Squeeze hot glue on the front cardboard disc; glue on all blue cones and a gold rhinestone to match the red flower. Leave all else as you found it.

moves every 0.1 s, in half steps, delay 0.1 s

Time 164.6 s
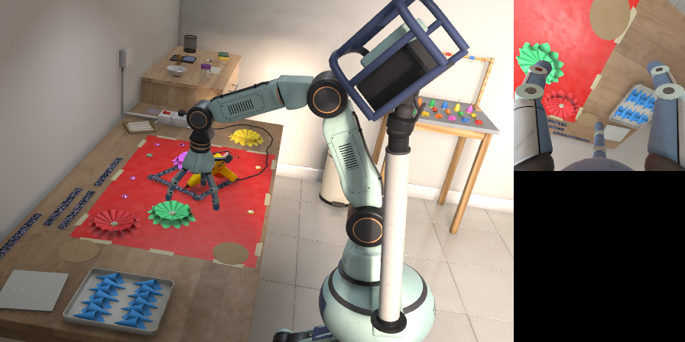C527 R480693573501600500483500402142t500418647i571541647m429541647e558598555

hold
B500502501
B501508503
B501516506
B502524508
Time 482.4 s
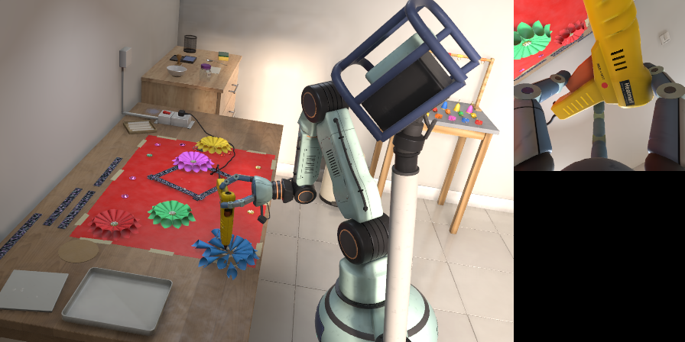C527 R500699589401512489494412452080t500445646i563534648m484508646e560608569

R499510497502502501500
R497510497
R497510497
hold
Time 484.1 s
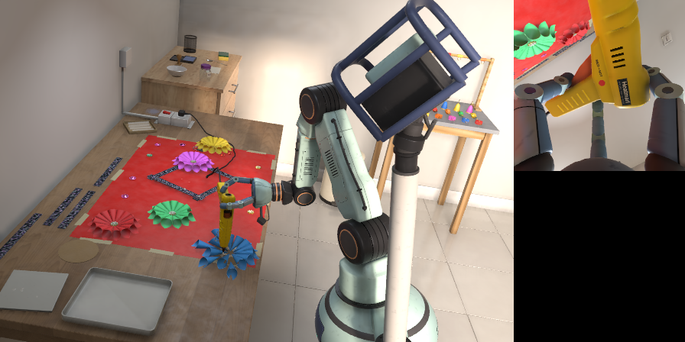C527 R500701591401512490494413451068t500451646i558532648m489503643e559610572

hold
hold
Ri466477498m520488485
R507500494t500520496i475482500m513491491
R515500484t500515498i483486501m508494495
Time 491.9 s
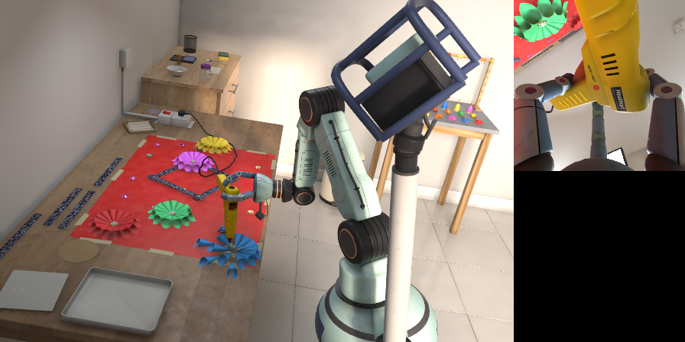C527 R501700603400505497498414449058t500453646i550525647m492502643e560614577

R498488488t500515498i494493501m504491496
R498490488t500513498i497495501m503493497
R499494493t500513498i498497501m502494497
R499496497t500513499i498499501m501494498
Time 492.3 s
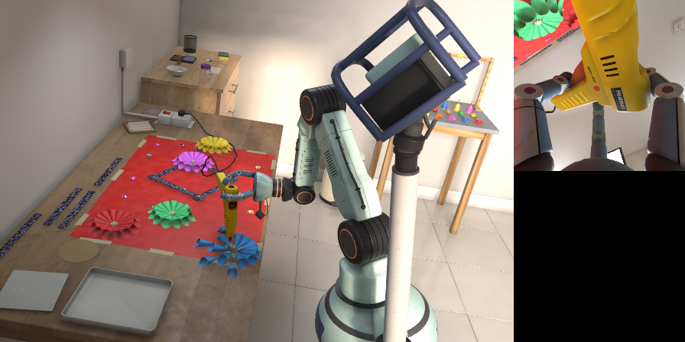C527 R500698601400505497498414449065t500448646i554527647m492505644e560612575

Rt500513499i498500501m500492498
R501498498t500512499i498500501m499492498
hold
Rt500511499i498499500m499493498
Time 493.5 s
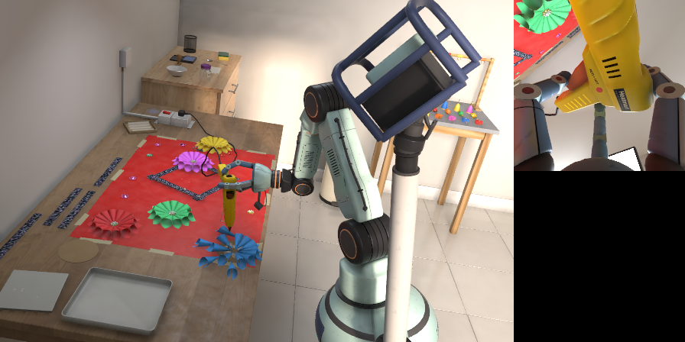C527 R498696617402512515484408463072t500447646i558530648m490507645e560610572

R492504645477556504500
R496500645477558508500
R503498650475564514500
R509502646472564521500
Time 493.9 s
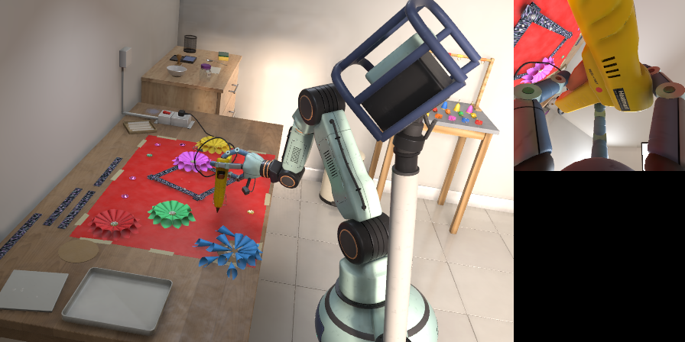C527 R497697650415514551477403488072t500446647i559530648m490507645e557614575

R511512646468568531500
R509530639464568535500
R495568610465556533500
R483600575469540529500
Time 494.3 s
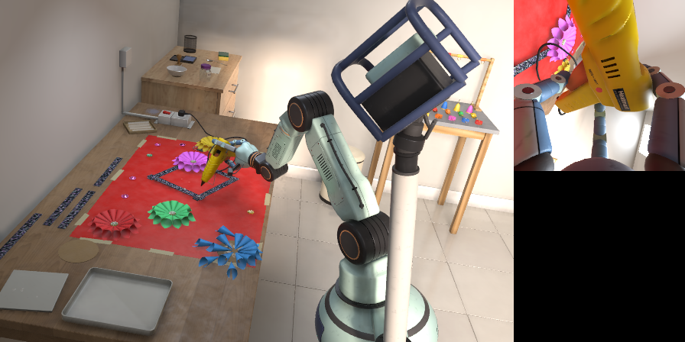C527 R499702681444514582501401517072t500446647i558530648m489507645e549625582

R486604542482524519500
R496586511
R501558498
R501532498
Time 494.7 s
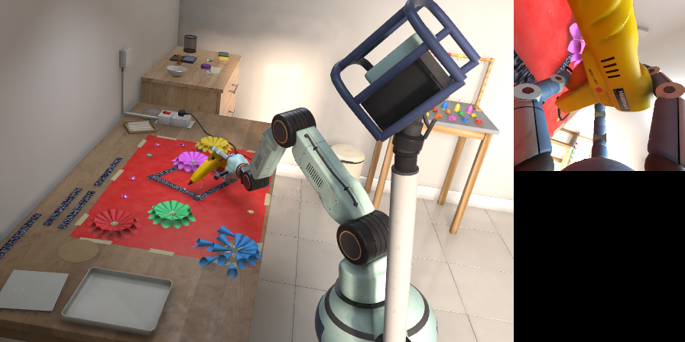C527 R498722689455517587514405526072t500446647i558530648m489507645e544640589

R500518500
R500512500498500499500
hold
hold
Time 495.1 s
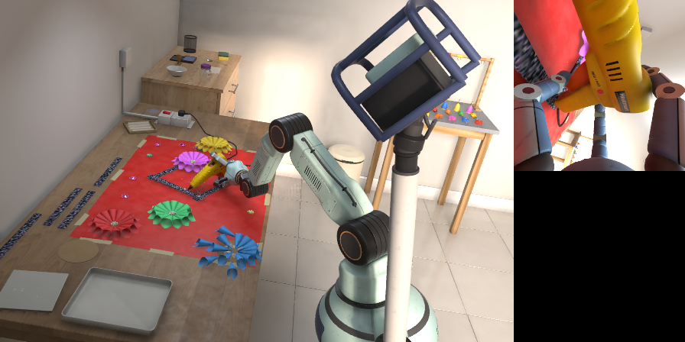C527 R498725689455518587514405527073t500446647i558531648m488508646e543641589

R501502498
hold
Rt500495500i501500501m497501500
Rt500493500i505503499
Rt500491499i506503498
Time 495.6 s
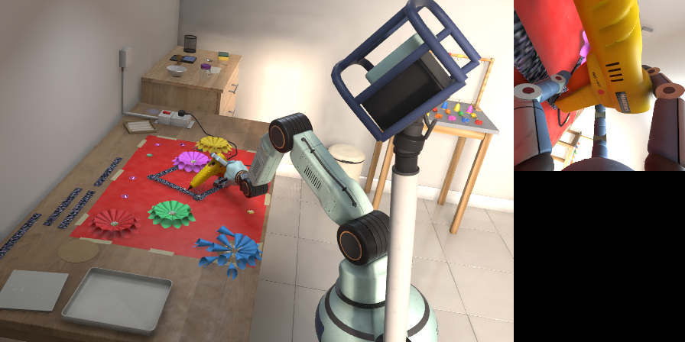C527 R498726689455518587514405527079t500443647i559533648m486510646e543641589

Ri506503498m497500499
Rt500501500i505503499m497500500
Rt500504501i502501500m497501500
Ri502502500m498502500
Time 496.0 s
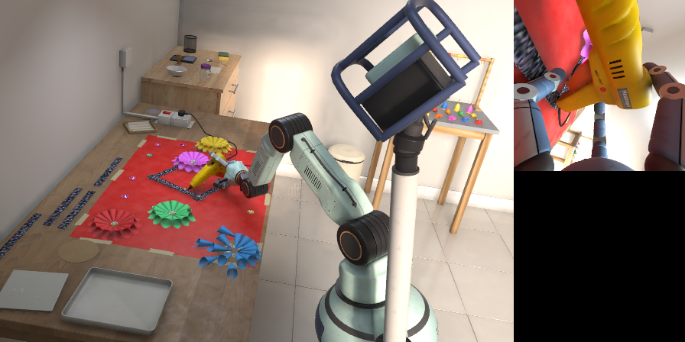C527 R498726689455518587514405527087t500440647i566536646m483510645e543641589

Ri503503499m497502500
Rt500501500m497502500
Ri504503499m496502501
Ri503503499m496502501
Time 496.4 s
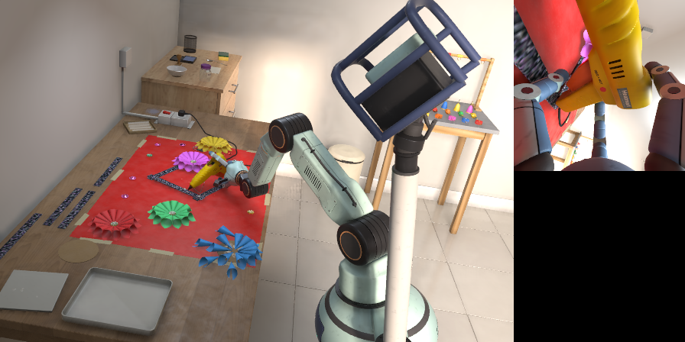C527 R498726689455518587514405527092t500442647i569539646m479513646e543641589

Ri503503499m495502501
Ri503503499
Ri503502499m496502501
R503500493i503502499m496502500
R509500482i503502499
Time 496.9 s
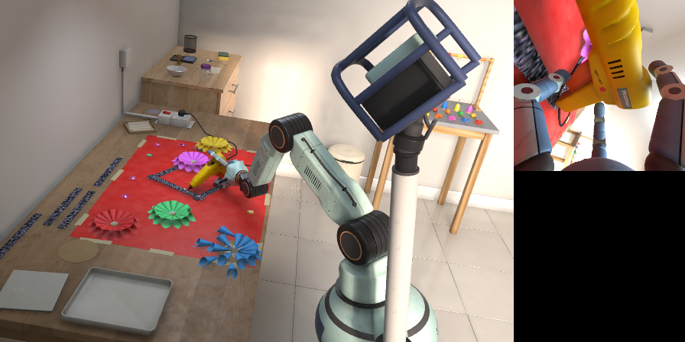C527 R498726689455518587514405527098t500442647i572542645m475515647e543641589

R517498468i503501499
R524494456i503501499
R529486443i503501499
R532480442i503502499
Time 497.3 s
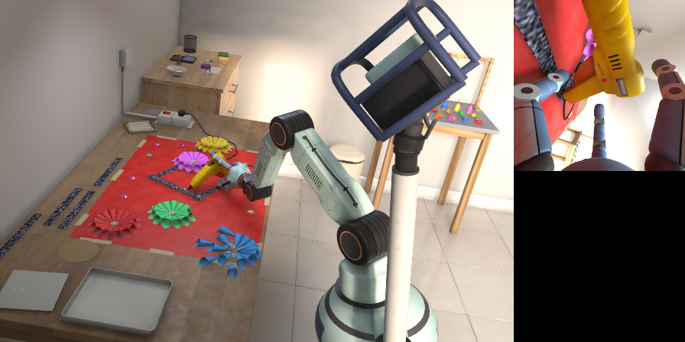C527 R502725680455518587514405527102t500443647i576544644m472516646e544635586

R521486463i503502499
Ri503502499
R498500499i502501499
hold
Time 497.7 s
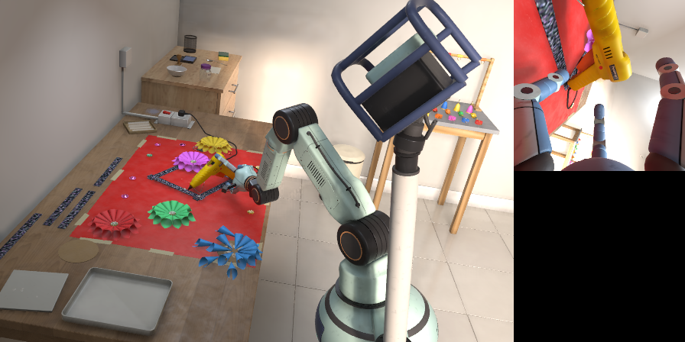C527 R506722674455518587514405527105t500443647i580546642m472516646e544632584

hold
hold
R461490484503494497500t500487500i481489505m467519500
R418478467505486493500t500475500i491495505m457525500
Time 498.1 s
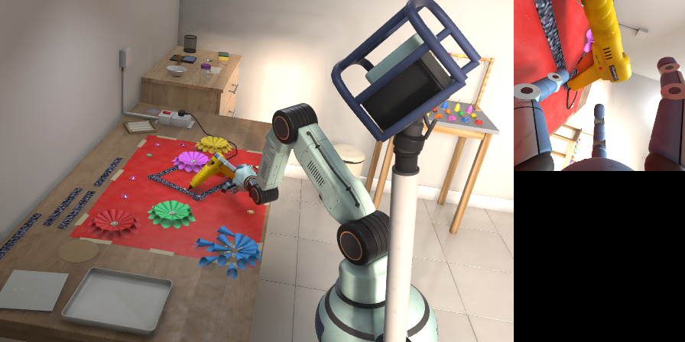C527 R502721673453517587513404526108t500440647i577545643m468519648e543632582

R388468451506480491500
R373460436506474490500
R367452423504474489500t500496499
R383450421494478493500
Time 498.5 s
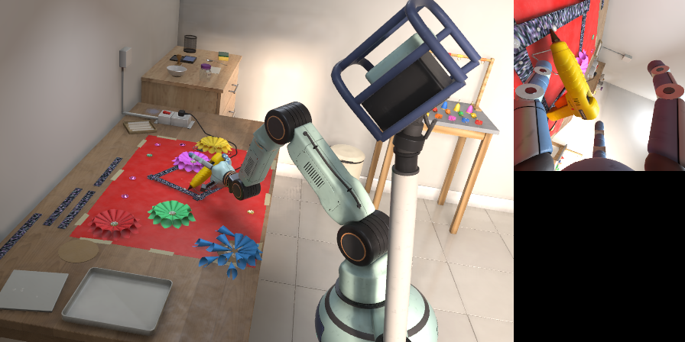C527 R475713659440518578501403523142t500418647i571541647m430540647e537627572

R440462429463498507500t500501500
R500478435432520520500t500501500
R545504436415536529500
R563522428414542526500
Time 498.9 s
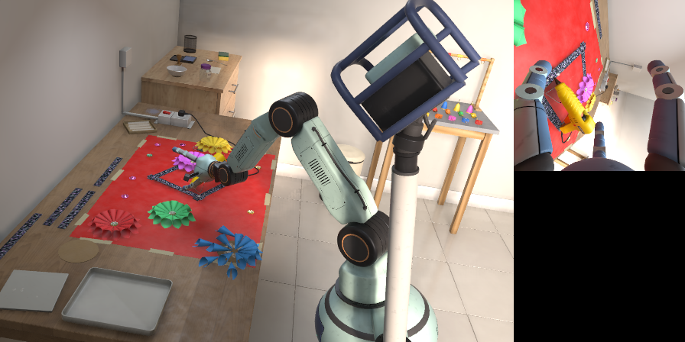C527 R471709644444543571519423561142t500418647i571541647m429541647e542614559

R568522404422534508500
R568508378431518490500
R569490366442504479500
R570484362448494473500
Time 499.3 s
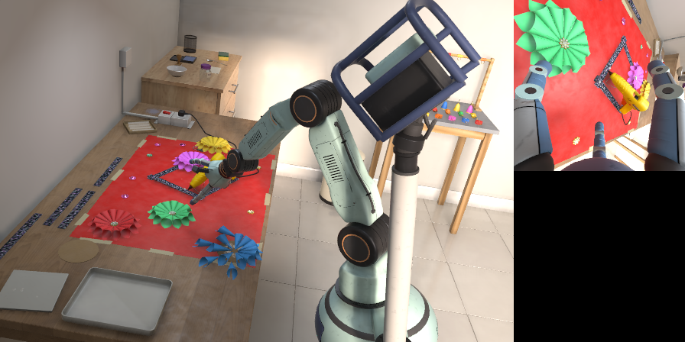C527 R486711618457576549530461587142t500418647i571541647m429541647e555600545

R573508370452490470500
R579540377452494468500
R569560386448508475500
R557566394445520480500
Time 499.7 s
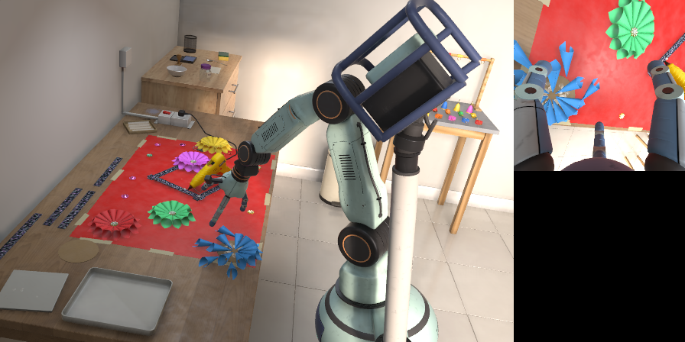C527 R502718589473595517523490597142t500418647i571541647m429541647e562595537

R539554419458522487500
R521536448473516493500
R510518474484508498500
R503506493
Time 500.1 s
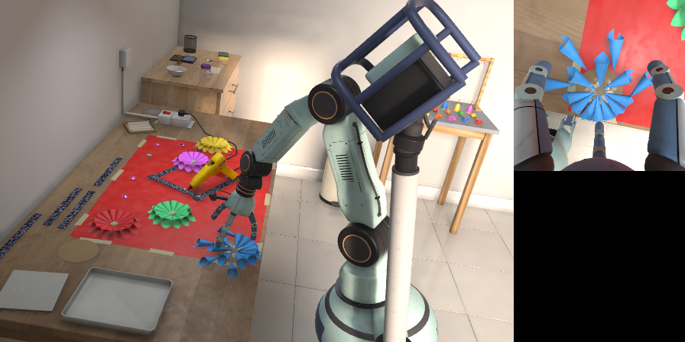C527 R508726576479598498535510593142t500418647i571541647m429541647e559596539

R502502501498500499500
hold
R500500500
hold
R494500498
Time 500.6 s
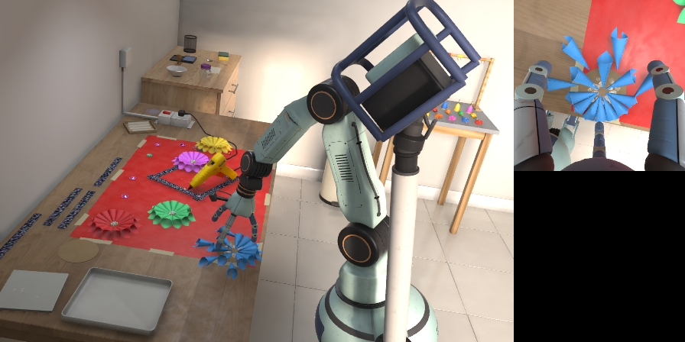C527 R508726576479598497535510593142t500418647i571541647m429541647e559596540

R467500480
R436500461
R420502451
R419506450
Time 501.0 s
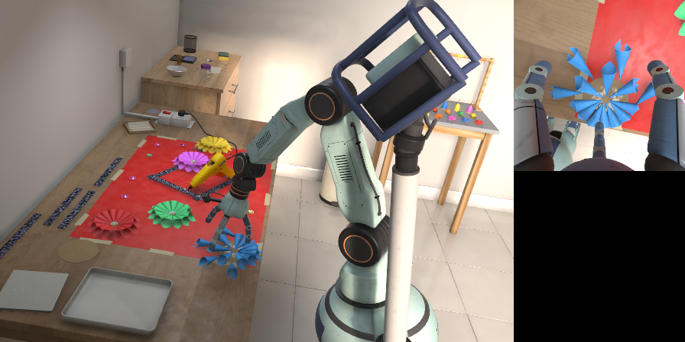C527 R498726570480598497535510593142t500418647i571541647m429541647e555598538

R420508453
R420510453
R422514454
R425518455
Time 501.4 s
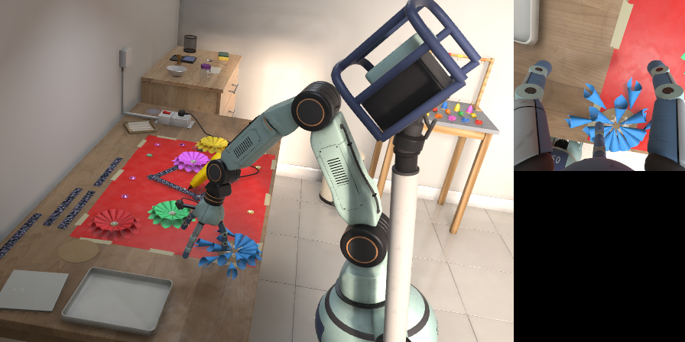C527 R481729560480598497535510593142t500418647i571541647m429541647e545603537

R455522473
R491524496
R508520507
R511514511
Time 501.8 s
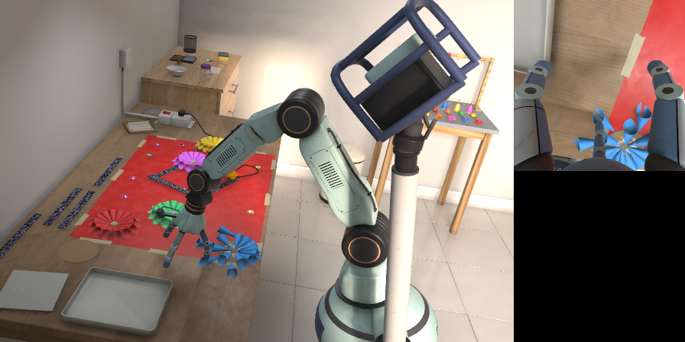C527 R473733556480598497535510593142t500418647i571541647m428541646e540607537

R514510514
R519506518
R524500520
R525500523500502500500
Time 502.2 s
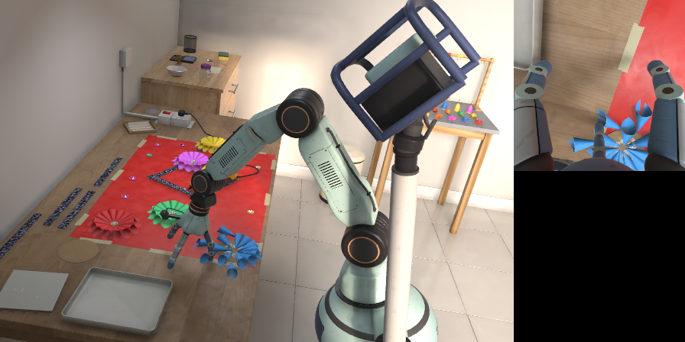C527 R477735559480598497535510593142t500418647i571541647m429541646e542606539

R523500522
R520500519500500500500
R516498515
R510496508
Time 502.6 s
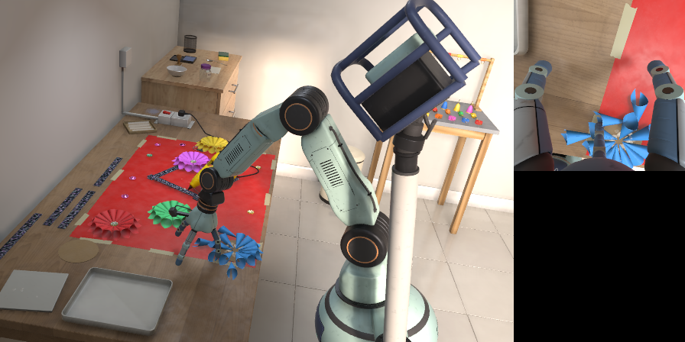C527 R482735563479598497536510593142t500418647i571541647m429541646e544605540

R500488500
R500478489
R525476458
R555482427
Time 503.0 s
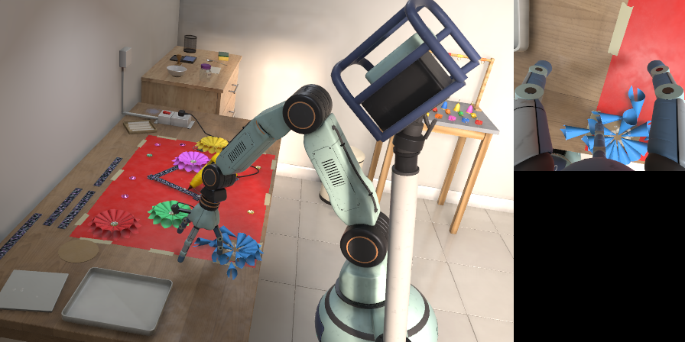C527 R483731562479598497536510593142t500418647i571541647m429541646e547602537

R569494413
R565506418
R540518454
R513524490
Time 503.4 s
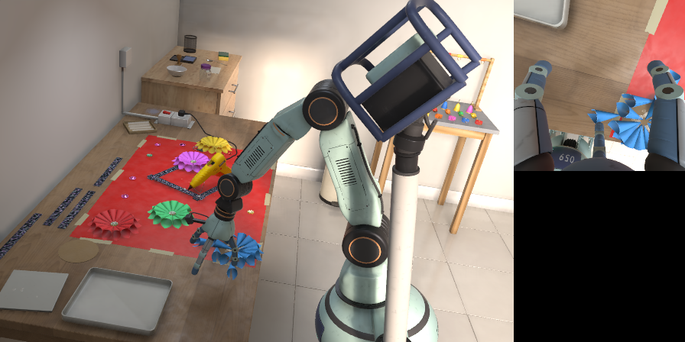C527 R496731545479598498535510593142t500418647i571541647m429541646e555597531

R499520508
R499514514
R498506521
R499502530
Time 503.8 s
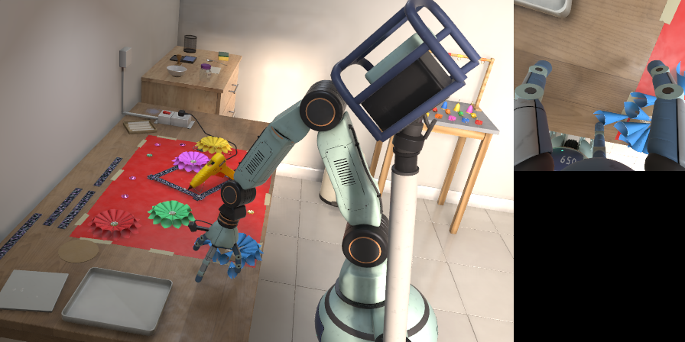C527 R497735547480598497535510593142t500418647i571541647m429541646e552599533

R499500536
R498500538
R499500536
R500500532
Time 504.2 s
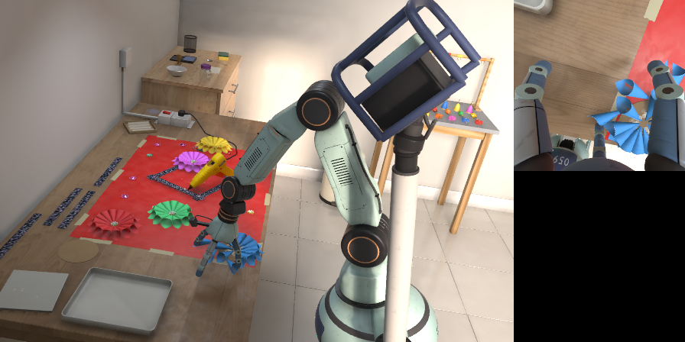C527 R496735554479598497535510593142t500418647i571541647m429541646e551600536

R499500523
R499498513
R499486502
R500476494
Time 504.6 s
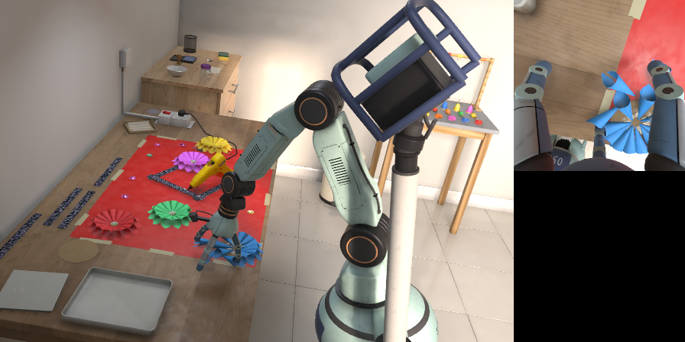C527 R496734558480598497535510593142t500418647i571541647m429541646e552600537

R500482494
hold
hold
R466494521
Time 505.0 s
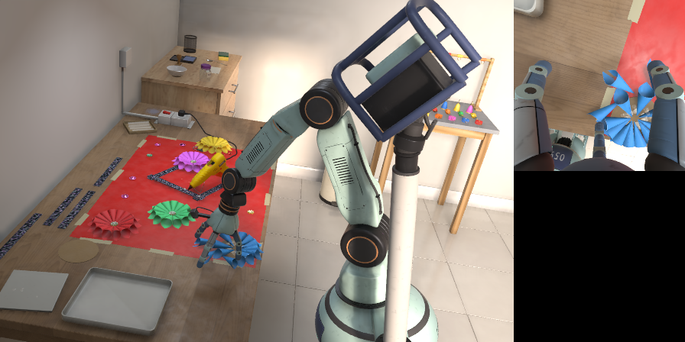C527 R496731558479598497536510593142t500418647i571541647m429541646e553598536

R432490540
R421494546
R419496547
R419496545
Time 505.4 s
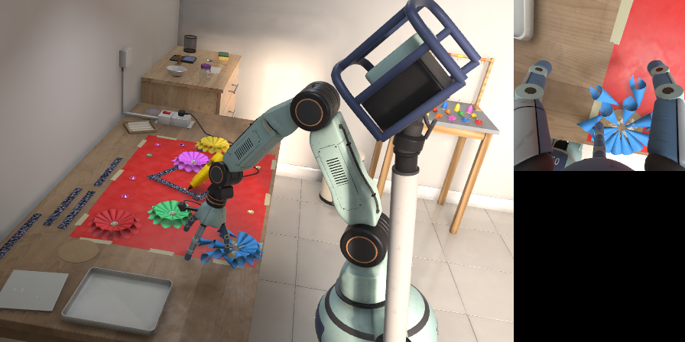C527 R482730566480598497536510593142t500418647i571541647m429541646e545604541

R421498546
R421504546
R427508544
R459516527
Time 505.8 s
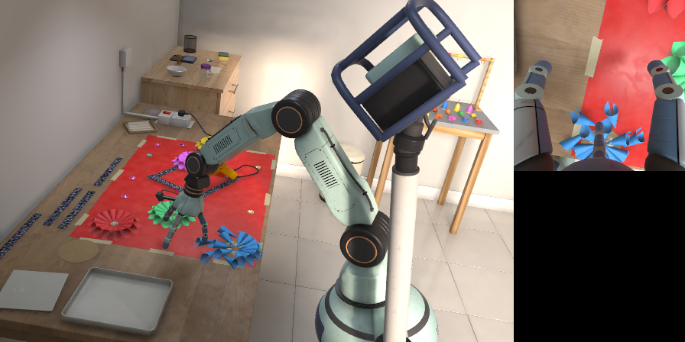C527 R465730576480598497536510593142t500418647i571541647m429541646e535614547

R491522512
R510520502
R514514501
R522506500
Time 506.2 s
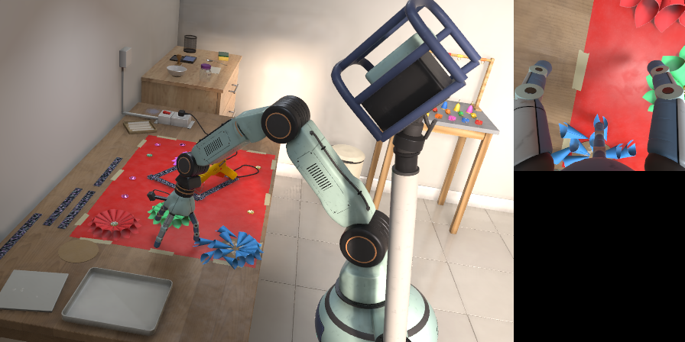C527 R463734579480598497536510593142t500418647i571541647m429541646e534616548

R533502498
R541500499
R543500500
R541500499
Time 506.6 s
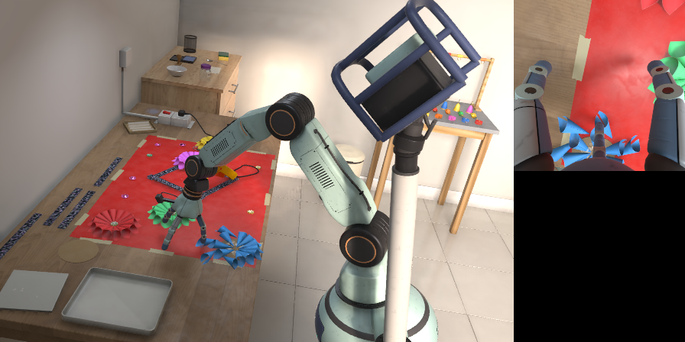C527 R470735579479598497535510593142t500418647i571541647m429541646e537612547

R538500498
R527500498
R515498500
R504488501
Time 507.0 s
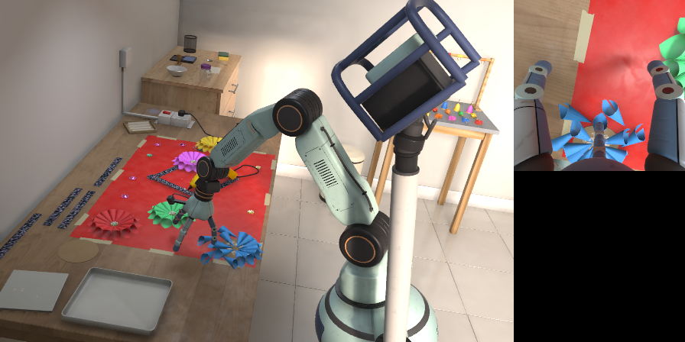C527 R477735578479598497535510593142t500418647i571541647m429541646e540609547

R495476507
R497474533
R503484562
R506492576
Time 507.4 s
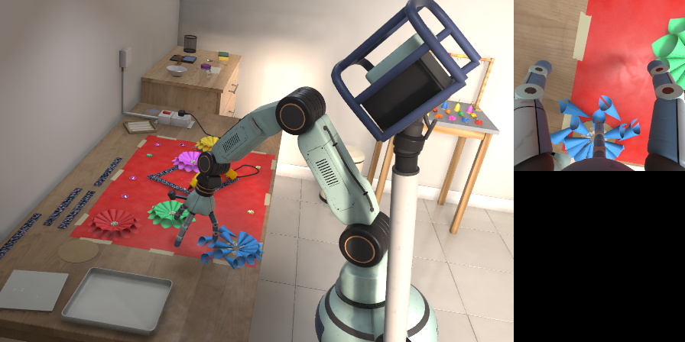C527 R477730583479598497535510593142t500418647i571541647m429541646e542609549

R506496576
R508502576
R509508570
R506518539
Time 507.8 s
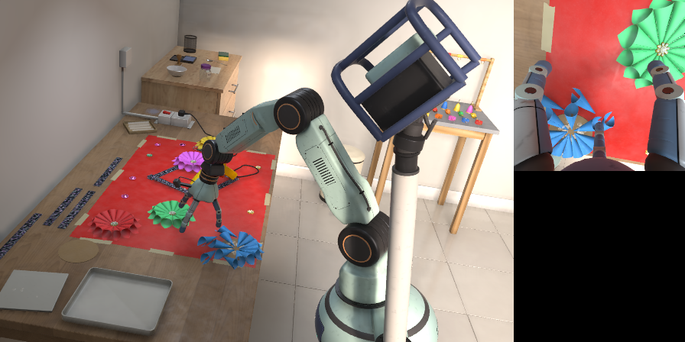C527 R479730600479598497535511593142t500418647i571541647m429541646e541613557

R503524508
R504520491
R505512487
R509506482
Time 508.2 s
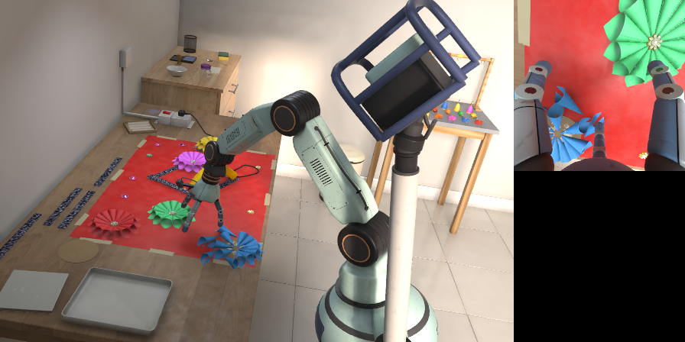C527 R480734602479598497535511593142t500418647i571541647m429541646e540615558

R514502475
R516500470
R517500468
R517500468
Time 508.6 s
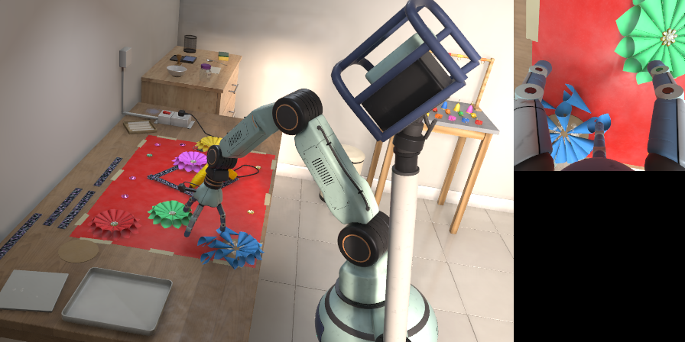C527 R483735596479598497535510593142t500418647i571541647m429541646e542612555

R516500472
R511500478
R505498487
R501488498
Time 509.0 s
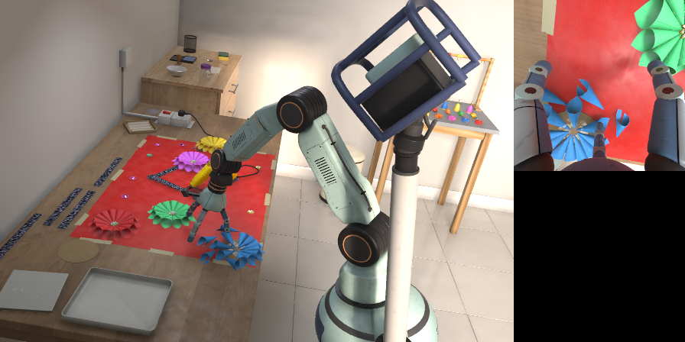C527 R486734591479598497535510593142t500418647i571541647m429541646e543609552

R497476507
R497482507
R499494502
hold
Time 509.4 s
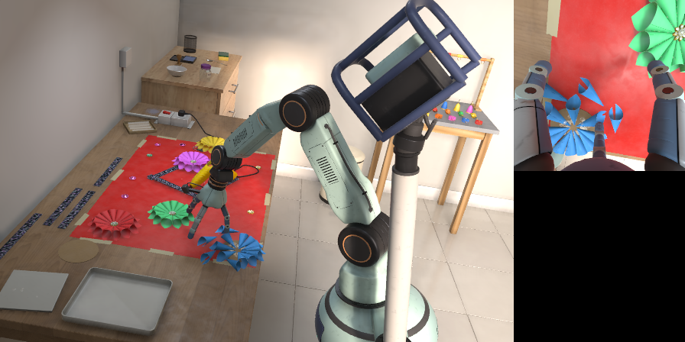C527 R486731592479598497535510593142t500418647i571541647m429541646e544608552

hold
hold
hold
hold
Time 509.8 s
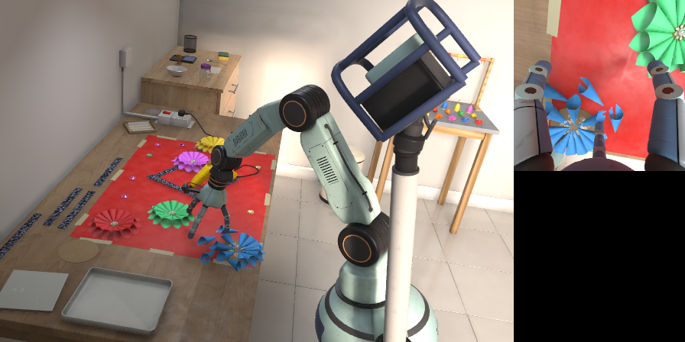C527 R486731592479598497536510593142t500418647i571541647m429541646e544608552

hold
hold
R501496498504492495500t500511500i490494500m510494500
R504492495511480489500t500512500i489494500m511494500
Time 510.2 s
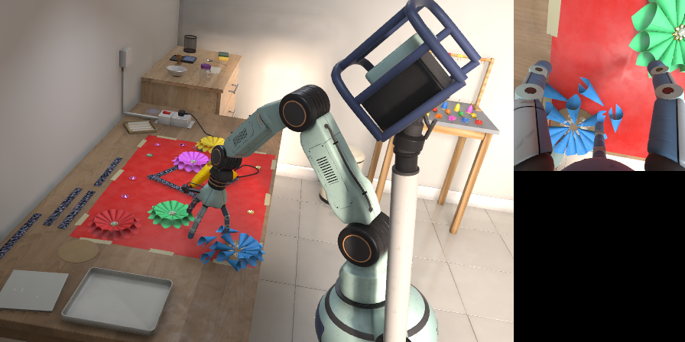C527 R486731591481598498534509594142t500420647i569540647m431540647e544608551

R506488491517460479500t500511500m510494500
R509486488521444468500t500507499i492495499m509495499
R512494485522436461500t500506500i491495500m510494500
R515500484518438460500t500505500i490494500m510494500
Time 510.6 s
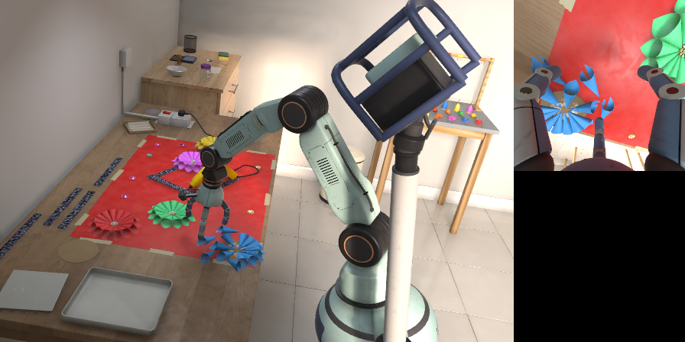C527 R489729589501600508495492600114t500434647i556533647m445532646e542608547

R513504490510456470500t500506500i490494500m511494500
R509502495506474481500t500507500i490494500m511494500
R506502496502488490500t500508500i490494500m510494500
R501502498501496498500t500508500i490494500m510494500
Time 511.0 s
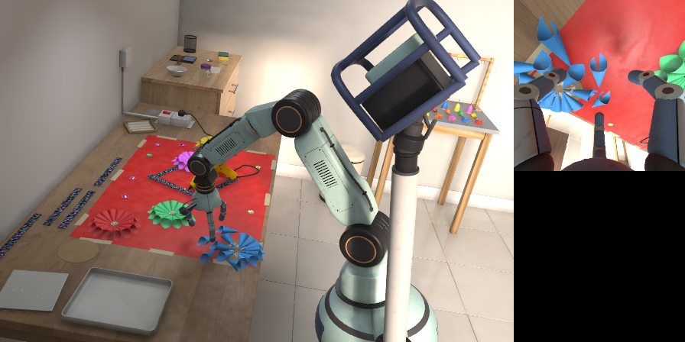C527 R491729588515598515470489595091t500441647i545526647m457525647e539610545

Rt500508500i490494500m510494500
Rt500508500i490494500m510494500
Rt500509500i489494500m510494500
Rt500511500i489494500m510494500
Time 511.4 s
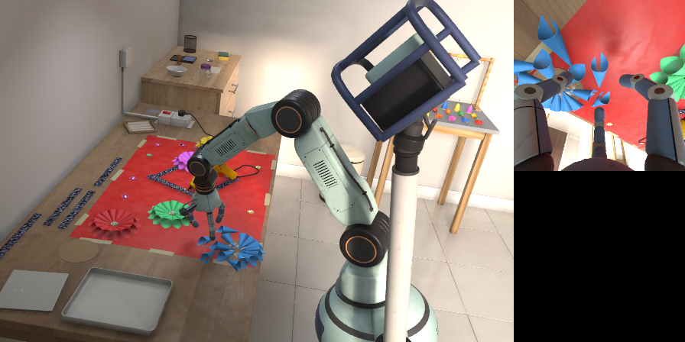C527 R491729588514598516470489595067t500451647i533519647m468519647e539610545

Rt500512500i490494500m506497500
Rt500512500i495497500m504497500
Rt500512500i496498500m504498500
Rt500502499i497498499m502499499
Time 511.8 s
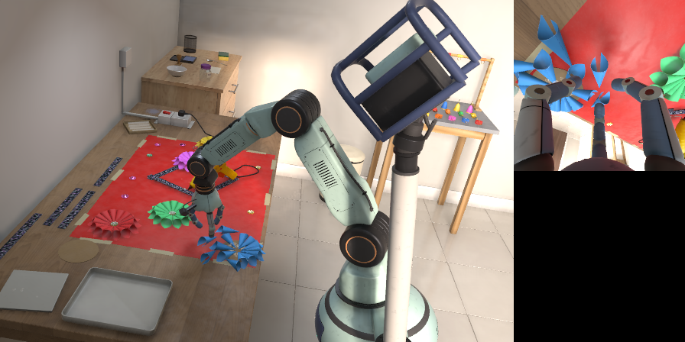C527 R491729588514598516470489595045t500466647i525514647m475515647e539610545

Rt500504499i493496498m508496498
Rt500501500i499499500m501500500
Rt500506499i496498499m504498499
Rt500508498i494496497m506496497
